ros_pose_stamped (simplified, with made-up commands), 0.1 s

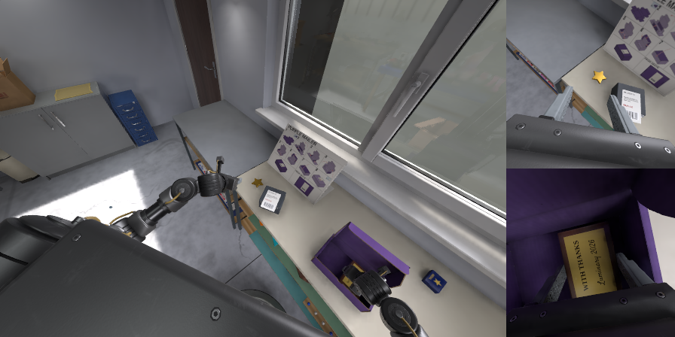R 394 -322 33, 31 -17 -94, -47 -88 0, 84. L 541 290 257, 73 0 -68, 0 -100 0, 60. Base. Camera 125 27 863, 62 24 -75, 36 -93 0
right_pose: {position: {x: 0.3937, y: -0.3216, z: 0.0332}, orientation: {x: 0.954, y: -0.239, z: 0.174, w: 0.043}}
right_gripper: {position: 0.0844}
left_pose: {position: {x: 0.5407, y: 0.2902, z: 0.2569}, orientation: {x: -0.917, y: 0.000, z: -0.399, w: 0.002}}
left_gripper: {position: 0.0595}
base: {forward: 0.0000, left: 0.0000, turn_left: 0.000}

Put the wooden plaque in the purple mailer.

right_pose: {position: {x: 0.3925, y: -0.3211, z: 0.0201}, orientation: {x: 0.954, y: -0.238, z: 0.175, w: 0.043}}
right_gripper: {position: 0.0790}
left_pose: {position: {x: 0.5401, y: 0.2913, z: 0.2571}, orientation: {x: -0.917, y: -0.001, z: -0.399, w: 0.001}}
